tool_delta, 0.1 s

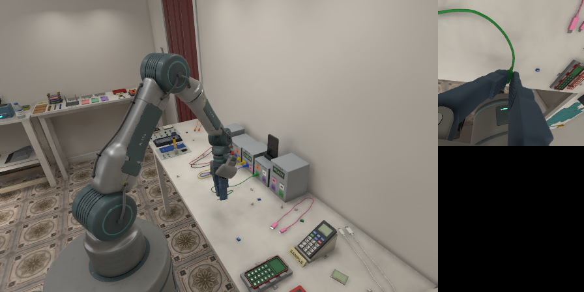R -18 672 818, 0 94 -35, 51 -30 -81, 7. Base. Camera 776, -2 47 88, 100 5 0

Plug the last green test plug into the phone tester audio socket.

R499507486512490540499 B500500500
